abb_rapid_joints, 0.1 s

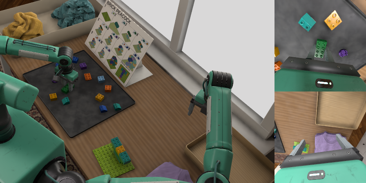R joints 105 57 -89 85 -83 104 -151, 623 -416 279, -1 0 -100, 0 -100 0, 110. L joints 83 51 -96 102 82 -80 -123, 577 276 21, 0 0 -100, -8 100 0, 31. Torso joints 529. Camera -204 -578 1225, 60 34 -73, 58 -81 10
T_ROB_R: MoveAbsJ [104.9,56.9,-88.9,85.2,-82.8,104.1,-150.6], vmax, fine, tool0;
T_ROB_R: g_MoveTo 110.0;
T_ROB_L: MoveAbsJ [82.5,51.3,-95.7,102.4,82.4,-79.7,-123.4], vmax, fine, tool0;
T_ROB_L: g_MoveTo 30.8;
Set_torso [529.2];

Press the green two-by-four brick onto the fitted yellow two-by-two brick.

T_ROB_L: MoveAbsJ [82.9,51.3,-95.5,102.8,82.7,-80.2,-123.1], vmax, fine, tool0;
T_ROB_L: g_MoveTo 0.0;
